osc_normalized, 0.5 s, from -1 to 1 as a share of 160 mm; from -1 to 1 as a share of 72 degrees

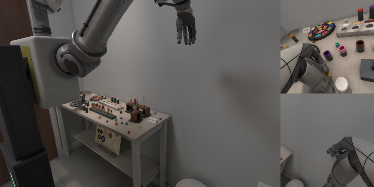R 499 -453 1338, 0 0 -100, 100 0 0, 104, tips 9 -10 133, 25 112 135, 7 113 135, -11 113 131. L 447 463 816, 10 -14 -98, -81 -59 0, 3, tips 17 -37 122, 18 -65 124, 7 -48 73, -11 -45 64. Base. Camera -230 -766 1298, 75 60 -27, 62 -78 -2

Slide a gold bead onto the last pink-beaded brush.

[0.000, 0.000, 0.000, 0.000, 0.000, 0.000, -1.00, 0.000, 0.000, 0.000, 0.000, 0.000, 0.000, 0.000, 0.000, 0.000, 0.000, 0.000, 0.000, -0.004, 0.002, 0.101, 0.000, 0.000, 0.000, 1.00, 0.000, 0.000, 0.000, 0.000, 0.000, 0.000, 0.000, 0.000, 0.000, 0.000, 0.000, 0.007, 0.000, 0.000, 0.000]
